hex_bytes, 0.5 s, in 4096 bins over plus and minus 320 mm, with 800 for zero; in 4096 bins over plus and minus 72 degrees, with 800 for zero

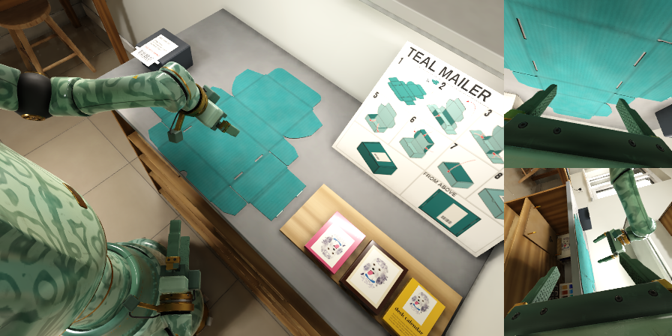R -127 635 177, -5 0 100, 0 -100 0, 110. L -59 602 471, 35 87 35, -71 1 70, 110. Base. Camera 675, 4 88 48, 100 -4 0

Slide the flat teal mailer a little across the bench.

7FD70F7FF8008008000008768048CF800800800000800800800
